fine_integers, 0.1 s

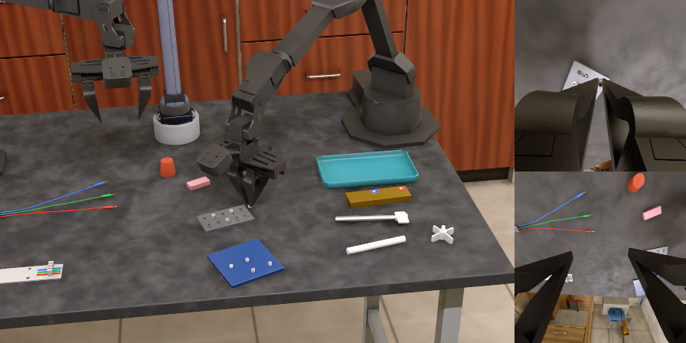R 269 -113 994, 1 -3 -100, -5 100 -3, 66. L 363 107 839, 3 -3 -100, 77 63 0, 5. Camera 1692 -71 1690, -85 12 -51, 16 99 -3
26908,-11320,99372,-742,31341,-402,6600,36304,10660,83923,13313,28069,-219,489

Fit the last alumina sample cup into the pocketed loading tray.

26898,-11306,99346,-741,31341,-403,6600,35638,10488,83066,13603,28217,-45,0
